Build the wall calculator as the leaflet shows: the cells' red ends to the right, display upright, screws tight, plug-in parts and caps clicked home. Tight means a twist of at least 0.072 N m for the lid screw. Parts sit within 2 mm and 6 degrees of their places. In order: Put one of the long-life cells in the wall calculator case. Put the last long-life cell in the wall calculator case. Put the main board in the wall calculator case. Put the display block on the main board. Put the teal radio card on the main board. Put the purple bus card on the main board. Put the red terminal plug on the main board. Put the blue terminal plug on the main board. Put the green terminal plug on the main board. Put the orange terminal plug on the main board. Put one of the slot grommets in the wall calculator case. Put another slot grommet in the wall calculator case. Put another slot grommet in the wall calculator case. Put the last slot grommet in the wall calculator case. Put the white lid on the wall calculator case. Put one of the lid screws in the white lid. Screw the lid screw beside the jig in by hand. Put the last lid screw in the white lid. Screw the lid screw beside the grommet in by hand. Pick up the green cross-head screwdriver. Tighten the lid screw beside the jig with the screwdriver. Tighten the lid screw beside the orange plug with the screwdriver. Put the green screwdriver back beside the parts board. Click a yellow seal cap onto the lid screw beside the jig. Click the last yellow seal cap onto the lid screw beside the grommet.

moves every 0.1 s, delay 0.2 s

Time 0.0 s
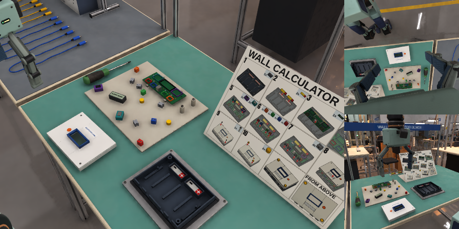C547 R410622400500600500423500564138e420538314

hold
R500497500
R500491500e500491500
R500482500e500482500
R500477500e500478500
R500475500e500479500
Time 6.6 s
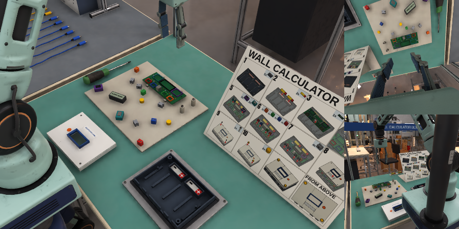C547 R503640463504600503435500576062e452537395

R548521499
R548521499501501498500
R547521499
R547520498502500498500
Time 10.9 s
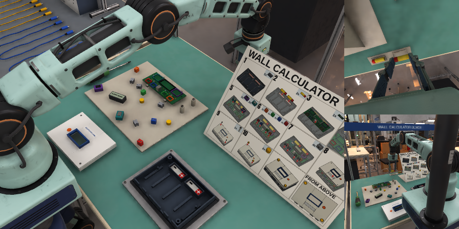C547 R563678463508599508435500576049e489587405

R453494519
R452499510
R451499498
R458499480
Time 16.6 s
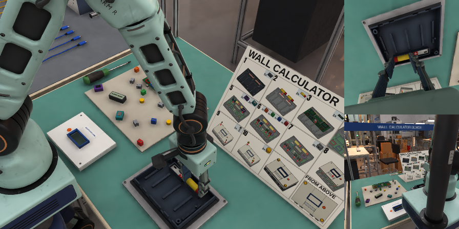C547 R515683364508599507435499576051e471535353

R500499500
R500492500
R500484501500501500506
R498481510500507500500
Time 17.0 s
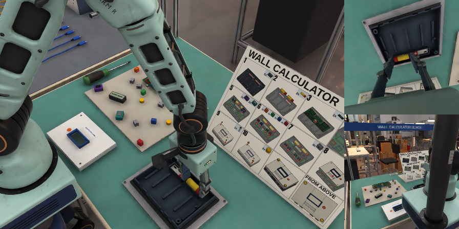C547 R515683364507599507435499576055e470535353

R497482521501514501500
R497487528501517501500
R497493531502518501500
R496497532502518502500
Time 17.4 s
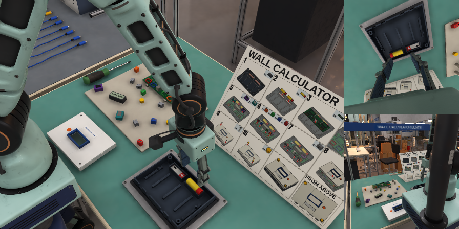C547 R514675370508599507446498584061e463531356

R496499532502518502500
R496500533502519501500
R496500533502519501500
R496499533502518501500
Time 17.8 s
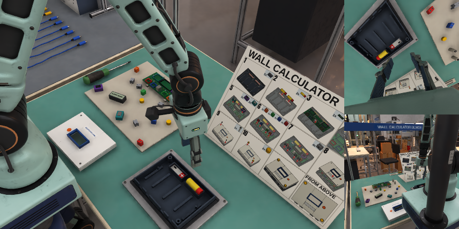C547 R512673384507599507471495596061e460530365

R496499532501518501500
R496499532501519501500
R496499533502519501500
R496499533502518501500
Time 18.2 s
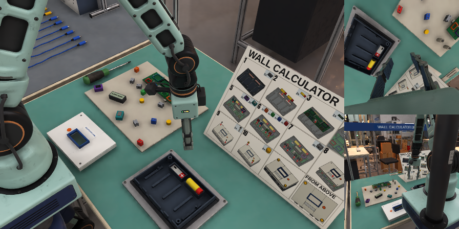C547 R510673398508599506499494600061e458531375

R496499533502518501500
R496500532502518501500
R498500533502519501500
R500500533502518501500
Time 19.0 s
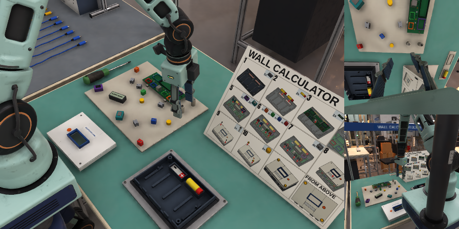C547 R508673426508599506553490584061e452536393

R511500532502519501500
R513500531502518501500
R514501529502518500500
R516501528502518500500
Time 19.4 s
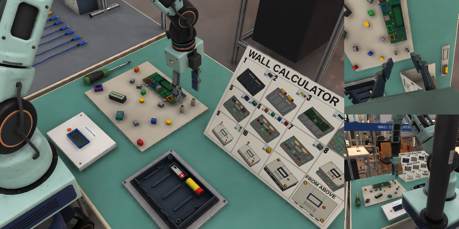C547 R512673440508599507575490566061e451542403

R518501528502518501500
R521501526502518501500
R522501524503518501500
R523502523503518501500
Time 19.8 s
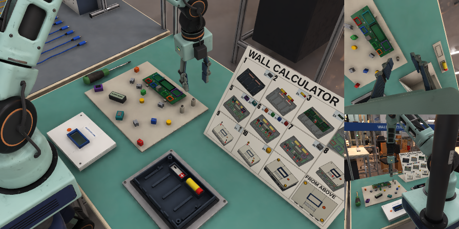C547 R520673453508599507590490542061e452550411

R525502521502518501500
R526502519502518500500
R528502517502519500500
R529502515503518501500
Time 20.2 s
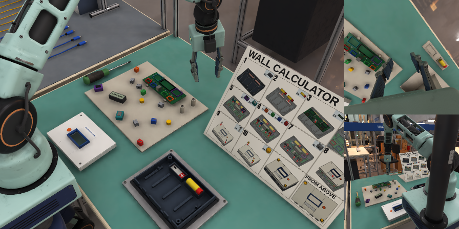C547 R530674462508599507598491515061e457561418

R531502511503518501500
R533502505503518501500
R532502501503518500500
R532502496502518500500
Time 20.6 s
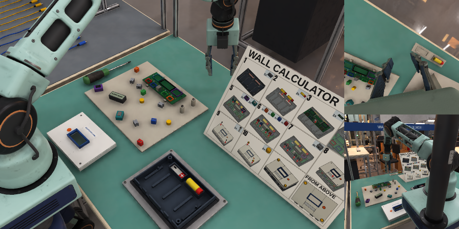C547 R543675468508599507599493487061e465573421

R531502492502518501500
R530503487503518501500
R528503483503518501500
R526502480502519501500
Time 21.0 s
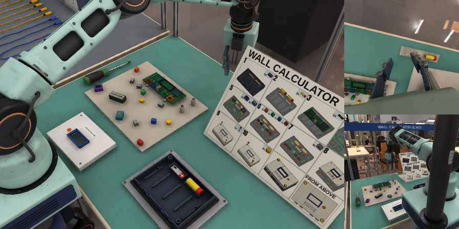C547 R557676465509599507592495460061e475585418

R524502479502518501500
R523502478502518501500
R523502475502518501500
R523502476502513500500
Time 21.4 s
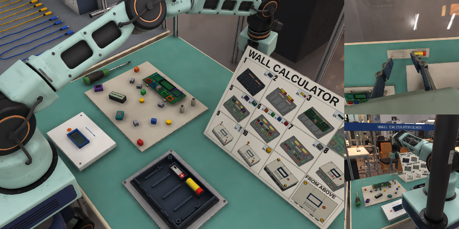C547 R568677457509599508577498436061e484591413

R521502477501508500500
R516501483
R511501489
R505501495
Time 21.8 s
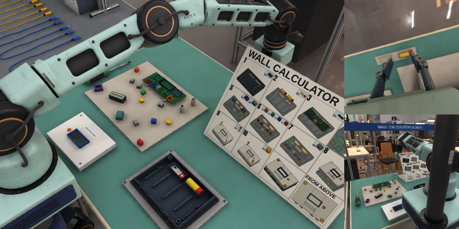C547 R577678446509599508565500424061e491595406

hold
hold
hold
hold
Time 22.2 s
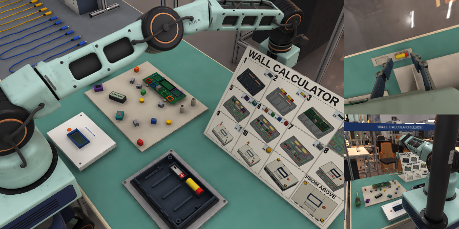C547 R579678444509599508565500424061e493597403

R500506500
R500514500
R500521500
R500523500
R500518500
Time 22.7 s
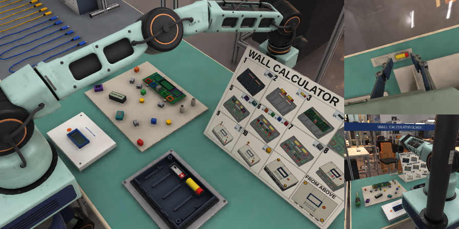C547 R579681444509599508565500424061e493598404

R500511500
R500505500
hold
hold
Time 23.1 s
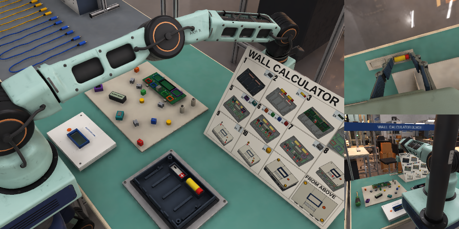C547 R579688444510599508565500424061e494602404

R500500501500500500478
hold
R500500500
hold
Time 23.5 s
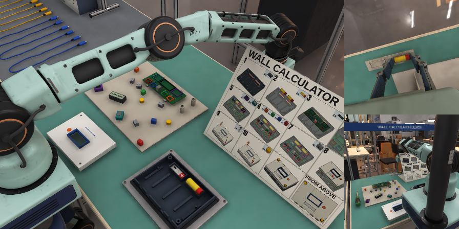C547 R579689445510599508565500424054e494603404

hold
hold
hold
hold
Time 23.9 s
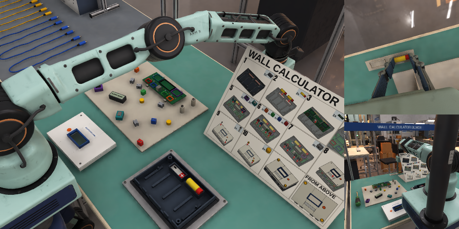C547 R579689445510599508565500424049e494603404

R500493500
R499485501
R493474508500497500500
R485470516500495500500
R475476526499493500500
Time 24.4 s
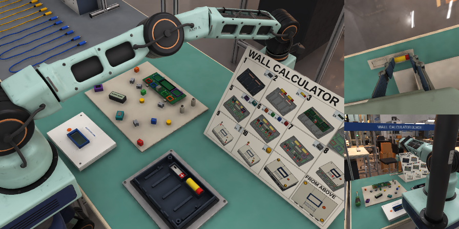C547 R579684445509599508565500424049e493601404

R466487534499492500500e474481525
R460495535499492499500
R457496530499492499500
R453496516499494499500
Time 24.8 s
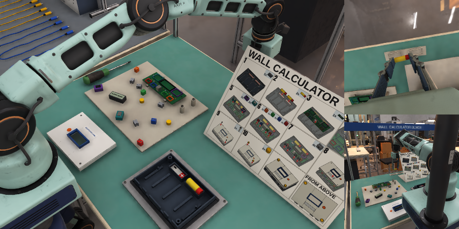C547 R567676457509599509573500432049e485591411

R451496502499495500500
R451496488
R454497475
R457498467
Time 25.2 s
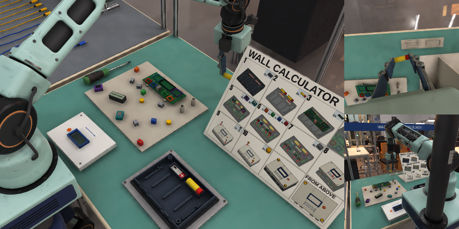C547 R546674463510599509579498439049e467575420

R459498463
R463498461499502501500
R466498458499504501500
R469498455499505502500
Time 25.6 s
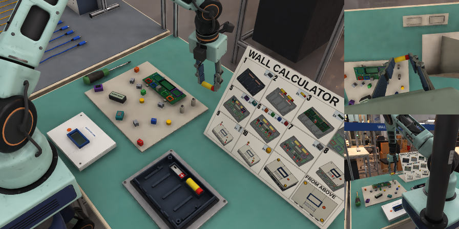C547 R527673449510599509579498439049e453557417

R472498455500505502500
R476499452500505502500
R479499449499504501500
R485499448499504501500
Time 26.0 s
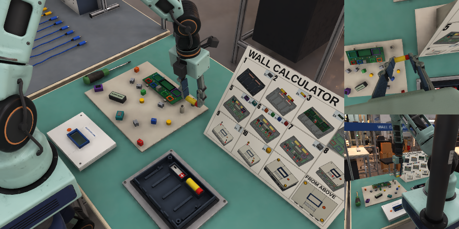C547 R514672429510599509575499434049e446544408

R489499448500505501500
R492499447500505501500
R493500446500505501500
R494502447500505501500
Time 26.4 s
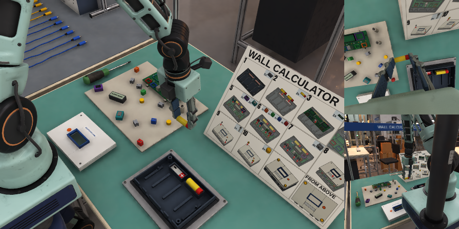C547 R508672407510599509570500429049e445535396

R494505448500505501500
R495510457
R495514468
R496515480
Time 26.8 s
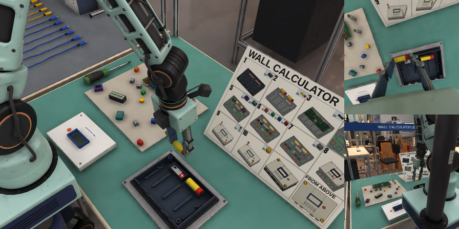C547 R505673384510599510565501424049e449531384

R498512490499500500500
R499506497
hold
R500500500
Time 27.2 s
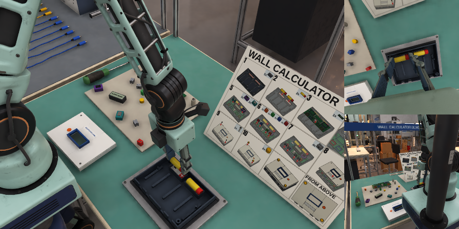C547 R504679377509599509565501424049e456532380

hold
hold
R501504498
R501507497500501500500
R501508498
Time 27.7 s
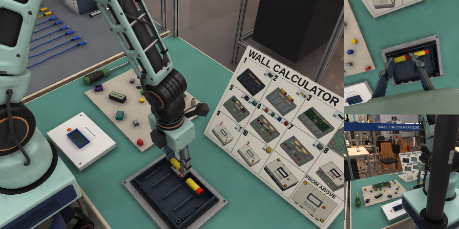C547 R504679377509599509565500424049e456532380

R500506500
R500506500
R500506499
R500505500e505503502
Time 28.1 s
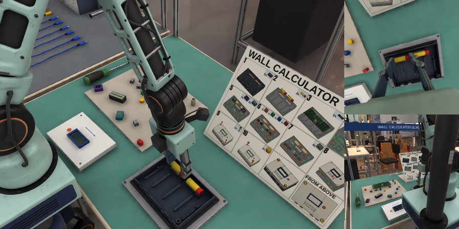C547 R504682376509599509565500424049e459534380

R500504500e503503503
hold
hold
hold
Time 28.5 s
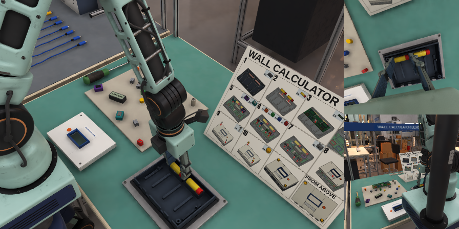C547 R504683376510599509565501424049e461535381

R501501500
R501498500
R500497500
hold
hold
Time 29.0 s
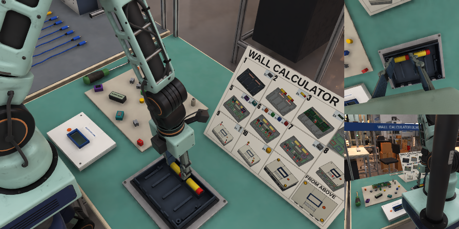C547 R504683376509599509565501424049e460535381

hold
hold
R500503500
R500506500
hold
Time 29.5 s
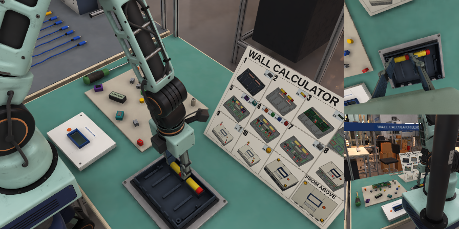C547 R504683376509599509565501424049e460534381

hold
R500502500
R501501500500500500514
R501500500500500500506
hold
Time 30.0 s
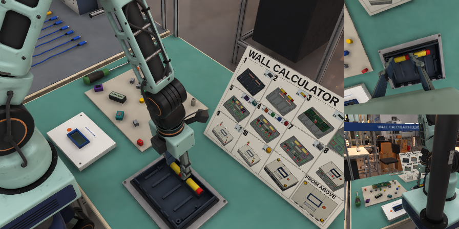C547 R504683376509599509565501424049e461535381

hold
R499499500
R499495500
R500490500
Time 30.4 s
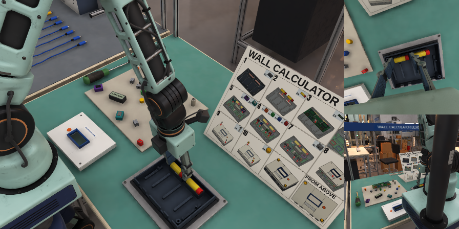C547 R504683376509599509565501424055e461535381

R500486500
R500485500
R500488500
R500493500
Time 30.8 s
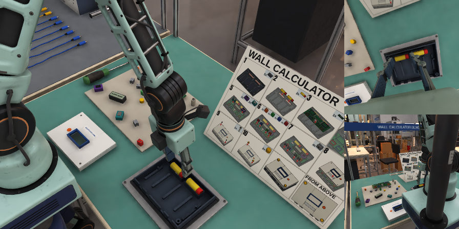C547 R504678376510599509565501424055e457533381

R500497501
hold
hold
hold
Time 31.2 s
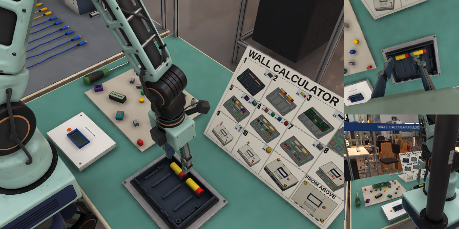C547 R504676376510599509565501424055e453531380

B496501500
B486507500
B472514500
B460520500
B452524499
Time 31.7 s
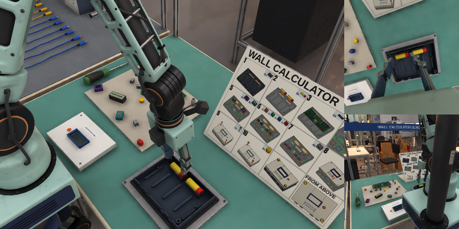C547 R502676376509599509565501424055e451531380

B451525499
B456522500
R501500500 B465518500
B479511500
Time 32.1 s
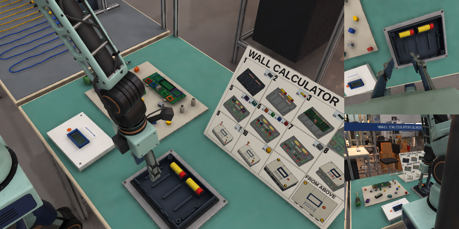C547 R481676370509599509564501424055e430531375

hold
hold
hold
hold
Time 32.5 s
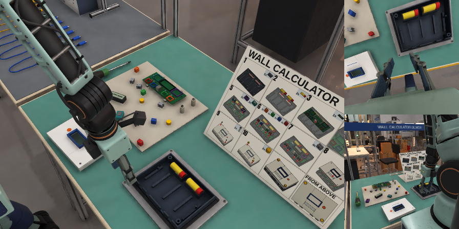C547 R469675368510599509564500424055e418531372

hold
hold
R501494502500498500476
R501487507499494500500
